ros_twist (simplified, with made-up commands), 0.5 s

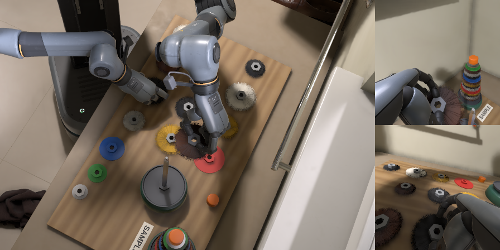R 376 113 28, -25 31 -92, 83 55 -5, 29, tips 17 15 108, 27 78 109, 6 43 75, -13 40 67. L 673 137 331, 15 -38 -91, -87 -48 6, 13, tips 17 -25 108, 25 -64 109, 6 -45 65, -13 -42 58. Base. Camera 1055 -70 1463, -35 16 -92, 28 96 7

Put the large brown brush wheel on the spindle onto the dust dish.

right_twist: {linear: {x: 0.000, y: 0.000, z: 0.000}, angular: {x: 0.00, y: 0.00, z: 0.00}}
right_gripper: {position: 0.029}
right_thumb: {thumb_x: 0.000, thumb_y: 0.000, thumb_z: 0.000}
right_index: {index_x: 0.000, index_y: 0.000, index_z: 0.000}
right_middle: {middle_x: 0.000, middle_y: 0.000, middle_z: 0.000}
right_ring: {ring_x: 0.000, ring_y: 0.000, ring_z: 0.000}
left_twist: {linear: {x: 0.021, y: -0.092, z: -0.016}, angular: {x: 0.00, y: 0.00, z: -0.02}}
left_gripper: {position: 0.010}
left_thumb: {thumb_x: 0.000, thumb_y: 0.000, thumb_z: 0.000}
left_index: {index_x: 0.000, index_y: 0.000, index_z: 0.000}
left_middle: {middle_x: 0.000, middle_y: 0.000, middle_z: 0.003}
left_ring: {ring_x: 0.000, ring_y: 0.000, ring_z: 0.000}
cmd_vel: {linear: {x: 0.000, y: 0.000}, angular: {z: 0.000}}
